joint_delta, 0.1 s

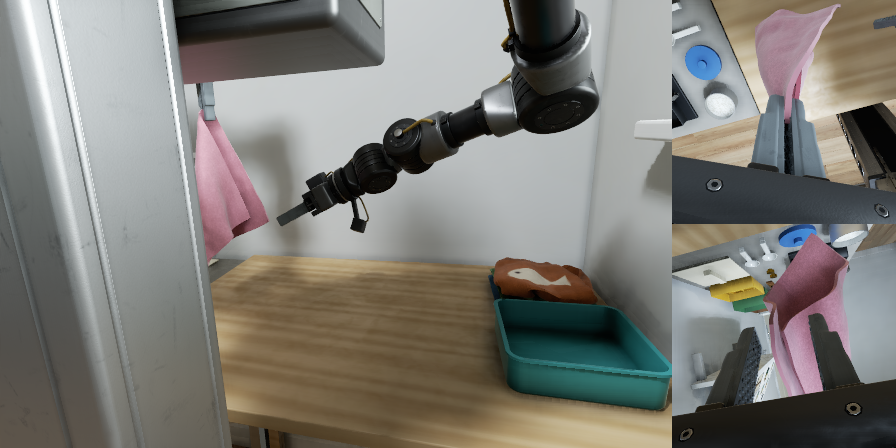R joints 57 23 -97 94 -17 3 52, 447 83 218, 0 89 -46, -100 0 0, 38. L joints 119 35 -114 127 -71 15 -31, 432 236 432, 0 0 -100, -50 -87 0, 3. Torso joints 945. Base. Camera -274 -242 388, 93 29 -24, 28 -96 -5

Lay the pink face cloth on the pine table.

R491491510474516531488500 L500500500500500500499497 B500500500
